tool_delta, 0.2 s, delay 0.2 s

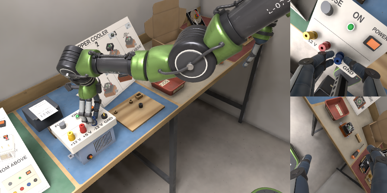R 364 486 888, -44 81 39, -21 -51 83, 126, tips 0 -75 146, 12 74 147, -12 74 147. L -222 558 589, -6 97 -23, 25 24 94, 21, tips 0 19 145, 12 -18 147, -12 -19 147. Base. Camera 703, -4 63 78, 100 7 0

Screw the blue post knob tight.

R500500500i500500500m500500500 L502499500499472381501t500500500i500500500m500500500 B500500500
